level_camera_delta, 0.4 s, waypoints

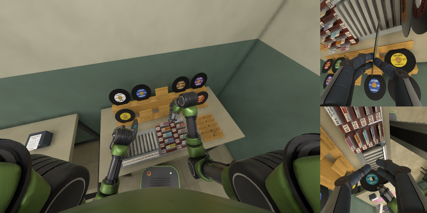R 72 651 339, -27 93 -26, 10 -24 -97, 12, tips 0 -15 145, 12 14 147, -12 14 147. L -205 718 277, 19 88 44, -98 12 19, 0, tips 0 7 144, 12 -7 146, -12 -7 146. Base. Camera 974, 0 83 56, 100 0 0

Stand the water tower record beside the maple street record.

R500500500500500500499t500501500i500500500m500500500 L475515400505454503500t500486493i500511495m500512494
